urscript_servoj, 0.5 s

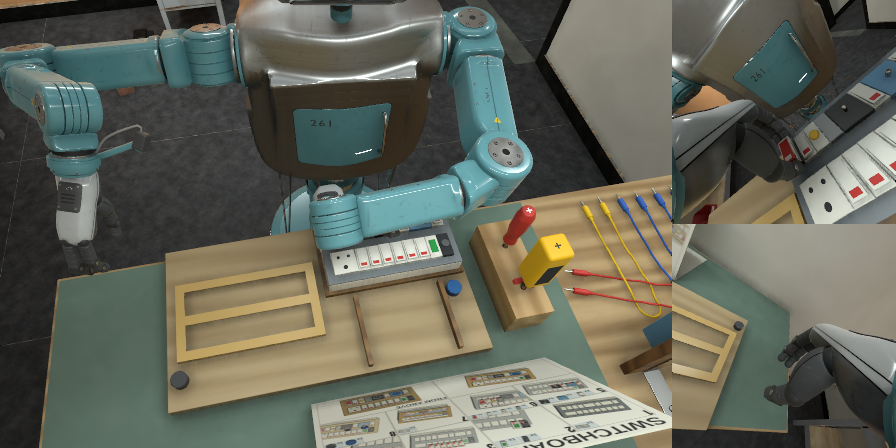R joints 125 86 -84 124 78 -89 51, 456 -400 193, 0 0 -100, 97 -26 0, 44, tips 15 17 124, 21 76 126, 5 76 125. L joints 101 1 -81 76 123 -102 -92, 391 -40 92, 0 0 -100, 99 11 0, 40, tips 15 -18 124, 21 -73 126, 4 -73 125. Torso joints 208. Camera 842 -78 854, -51 5 -86, 9 100 0
servoj([2.1811, 1.4964, -1.4713, 2.1699, 1.3594, -1.5620, 0.8949]) # right
rq_move(138) # right
set_thumb([0.015, 0.017, 0.124]) # right
set_index([0.021, 0.076, 0.126]) # right
set_middle([0.005, 0.076, 0.125]) # right
servoj([1.7554, 0.0089, -1.4131, 1.3321, 2.1550, -1.7776, -1.6005]) # left
rq_move(150) # left
set_thumb([0.015, -0.018, 0.124]) # left
set_index([0.021, -0.073, 0.126]) # left
set_middle([0.004, -0.073, 0.125]) # left
set_torso([0.208])

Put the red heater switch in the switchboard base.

set_index([0.021, 0.076, 0.125]) # right
servoj([1.7391, 0.0111, -1.4209, 1.3373, 2.1394, -1.7680, -1.6061]) # left
rq_move(189) # left
set_thumb([0.016, -0.039, 0.119]) # left
set_index([0.020, -0.059, 0.122]) # left
set_middle([0.004, -0.067, 0.123]) # left
